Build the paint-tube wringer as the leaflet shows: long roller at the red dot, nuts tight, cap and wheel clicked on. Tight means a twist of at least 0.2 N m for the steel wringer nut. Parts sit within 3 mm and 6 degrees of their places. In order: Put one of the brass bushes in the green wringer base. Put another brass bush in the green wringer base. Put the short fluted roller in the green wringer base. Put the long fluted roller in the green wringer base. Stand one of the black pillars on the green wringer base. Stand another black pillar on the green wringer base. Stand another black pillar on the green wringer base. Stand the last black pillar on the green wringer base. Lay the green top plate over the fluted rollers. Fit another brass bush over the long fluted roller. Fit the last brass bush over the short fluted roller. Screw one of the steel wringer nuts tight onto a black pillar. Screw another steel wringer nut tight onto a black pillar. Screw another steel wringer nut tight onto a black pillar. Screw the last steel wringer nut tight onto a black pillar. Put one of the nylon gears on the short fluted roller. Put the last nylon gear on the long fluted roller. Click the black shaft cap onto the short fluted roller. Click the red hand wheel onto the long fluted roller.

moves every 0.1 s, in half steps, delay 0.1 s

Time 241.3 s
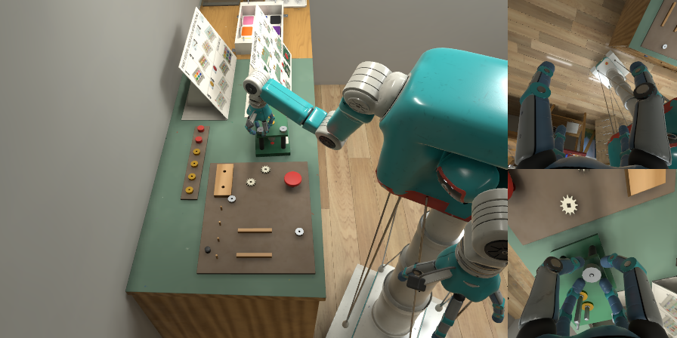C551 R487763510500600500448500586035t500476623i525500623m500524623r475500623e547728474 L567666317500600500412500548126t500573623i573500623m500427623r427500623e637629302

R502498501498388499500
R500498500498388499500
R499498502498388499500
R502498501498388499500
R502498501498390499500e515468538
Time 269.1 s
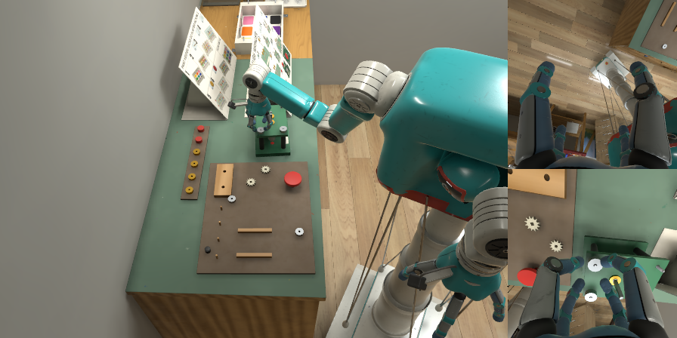C551 R487756509500600501561500579037t500475623i525500623m500525623r475500623e547726477 L568666318500600500412500548126t500573623i573500623m500427623r427500623e637629302

R469482424498462499500e497486521
R472490423498464499500e492492512
R475494420500462500500e490490513
R478496419500462500500e491484520
R482500419497462501500e490478526
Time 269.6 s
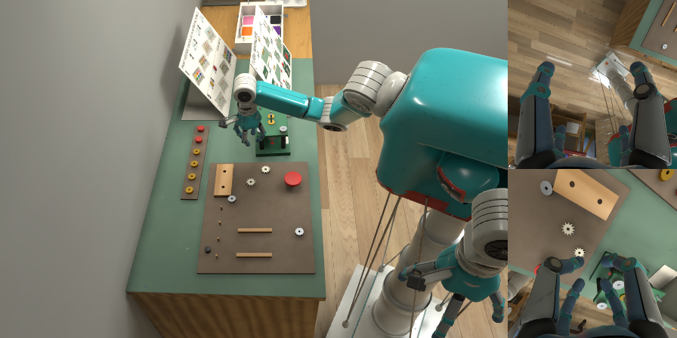C551 R479751487500600501528499596037t500475623i526500623m500525623r475500623e547722484 L567666317500600500412500548126t500573623i573500623m500427623r427500623e637629302

R489502420497462501500e487476527
R497504421500462500500e486474526
R503506422500462500500e483472527
R509508423498462499500e480470528
R515508425498462499500e477468527
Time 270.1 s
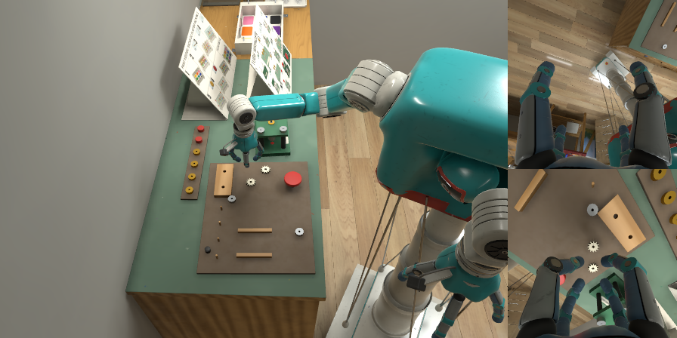C551 R477753465500600501493499600037t500475623i526500623m500525623r475500623e543716491 L567666317500600500412500548126t500573623i573500623m500427623r427500623e637629302

R521510430498464499500e475466526
R527512431498464499500e477476516
R536512433498462499500e484494501
R539512434498462499500e491506491
R545514437498462499500
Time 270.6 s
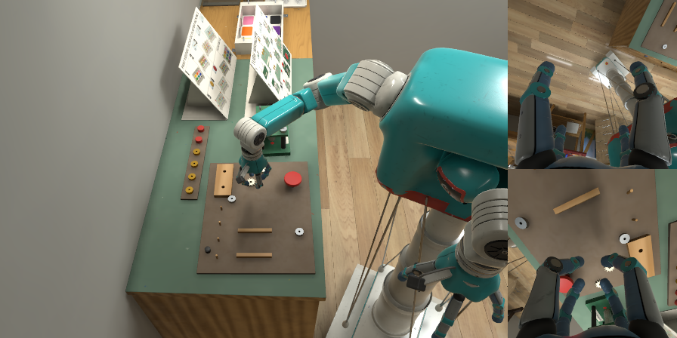C551 R484756446500600501459500591037t500475623i526500623m500525623r475500623e537709496 L567666317500600500412500548126t500573623i573500623m500427623r427500623e637629302

R550516439500462500500
R558518441500462500500
R561520444498462499500
R566522447498462499500
R571524451500462500500
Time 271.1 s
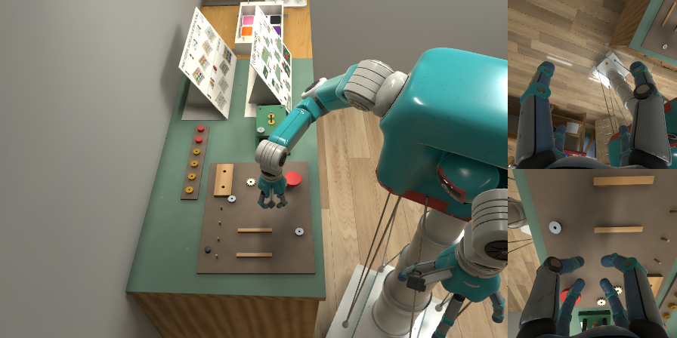C551 R498762430500600500430500571037t500475623i526500623m500525623r475500623e536712492 L567666317500600500412500548126t500573623i573500623m500427623r427500623e637629302

R574528455500462500500
R569532459498464499500
R556534469498468499500
R542536482500472500500
R522530490500482500500e495502497
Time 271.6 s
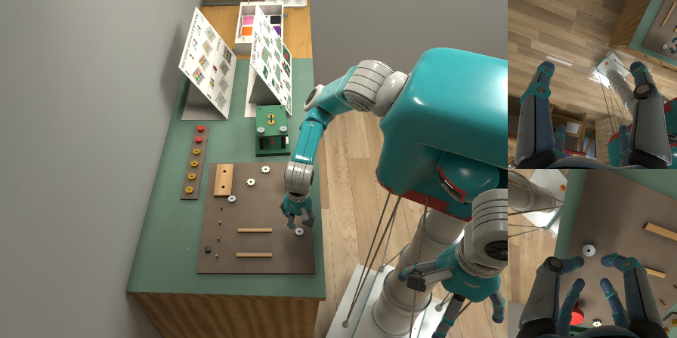C551 R516770419499600500411499545037t500475623i526500623m500525623r475500623e537716489 L567666317500600500412500548126t500573623i573500623m500427623r427500623e637629302

R508522497
R502512501
hold
hold
R499498502
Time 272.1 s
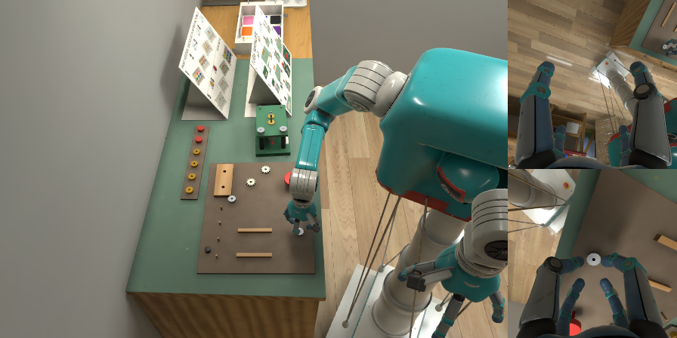C551 R518775419500600500408500540037t500475623i526500623m500525623r475500623e537716488 L567666317500600500412500548126t500573623i573500623m500427623r427500623e637629302

hold
hold
hold
R499508502
R497522501
R497534501
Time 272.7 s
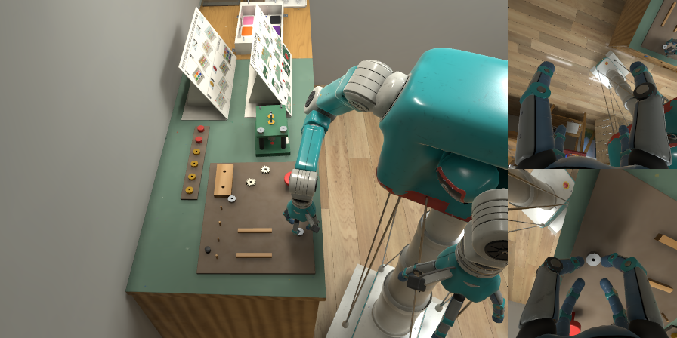C551 R517777419500600500408500540037t500475623i526500623m500525623r475500623e537716488 L567666317500600500412500548126t500573623i573500623m500427623r427500623e637629302

R499540502
R500536500
R500526500
R501514503
R501506503
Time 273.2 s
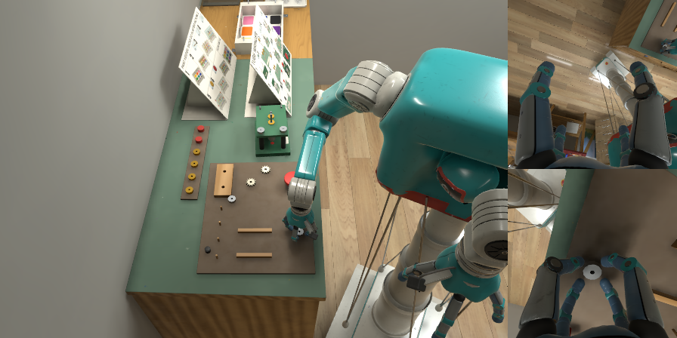C551 R517785419500600500408500540037t500475623i526500623m500525623r475500623e539718487 L567666317500600500412500548126t500573623i573500623m500427623r427500623e637629302

R502502501
R500500500
hold
hold
Rt500505500i495500500m500495500r504500500
hold
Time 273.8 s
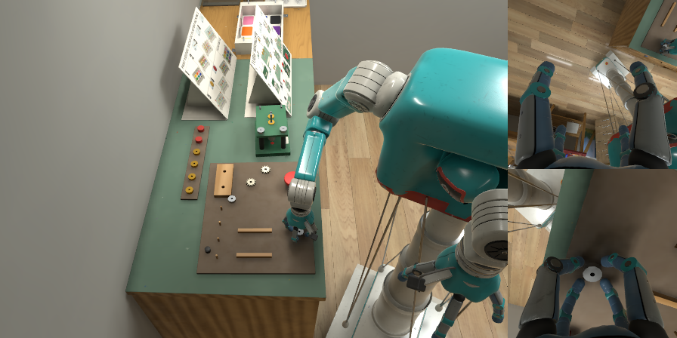C551 R517787419500600500408500540037t500475623i526500623m500525623r475500623e539719487 L567666317500600500412500548126t500573623i573500623m500427623r427500623e637629302

Rt500505500i494500500m500495500r505500500
Rt500505500i494500500m500494500r505500500
Rt500505500i494500500m500494500r505500500
Rt500506500i494500500m500494500r505500500
Rt500501499i499500499m500499499r505500500
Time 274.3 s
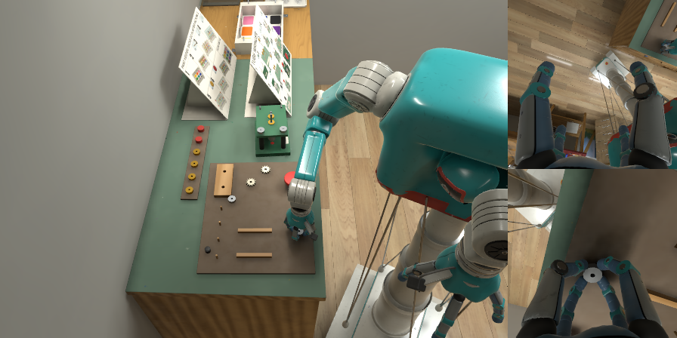C551 R517787419500600500408500540023t500482624i519500624m500519624r481500623e539719487 L567666317500600500412500548126t500573623i573500623m500427623r427500623e637629302

Rt500502499i497500499m500497499r501500500
Rt500509496i488500494m500488494r509500495
Rt500515493i479500490m500479490r517500491
Rr517500491
R502490501i481500490
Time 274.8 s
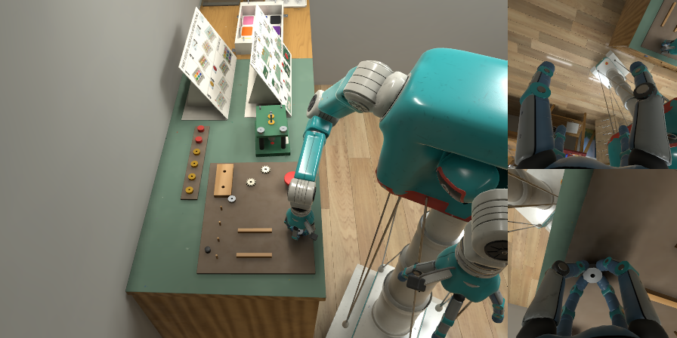C551 R517787419500600500408500540020t500484623i517500623m500517623r483500623e539719487 L567666317500600500412500548126t500573623i573500623m500427623r427500623e637629302

R501482503500498500500m500481490
R497472507500492500500
R491464515500486500500
R480454535500476500500
R469448556501468498500
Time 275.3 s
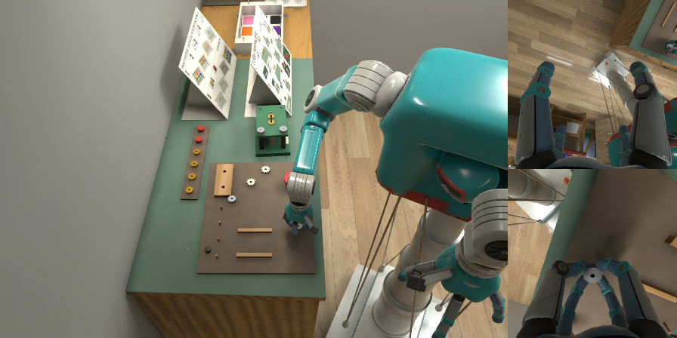C551 R515780421500600500406500533019t500484623i517500624m500517624r483500623e537716489 L567666317500600500412500548126t500573623i573500623m500427623r427500623e637629302

R465450570501464498500
R464454574498464499500
R466456579498464499500
R466458583500462500500
R469462585500462500500
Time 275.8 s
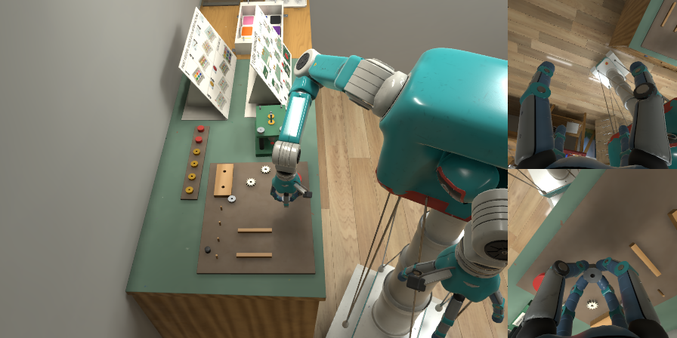C551 R506768441500600500400500500019t500484623i516500624m500517624r483500623e530694504 L567666317500600500412500548126t500573623i573500623m500427623r427500623e637629302

R471464586500464500500
R475466588500464500500e531422534
R476468586500464500500e573478527
R481468588500464500500e611528518
R487470591501464498500t500514493i480500489m500480489r517500491e611544507
